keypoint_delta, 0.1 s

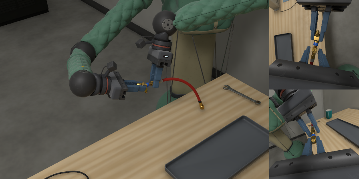R -12 675 916, 90 32 30, 32 -1 -95, 15. L 34 674 931, -22 90 -38, -30 31 90, 27. Camera 1663, -3 60 80, 100 5 0

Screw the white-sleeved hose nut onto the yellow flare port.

R500500500505499485495500514 L490515529523483437518457448
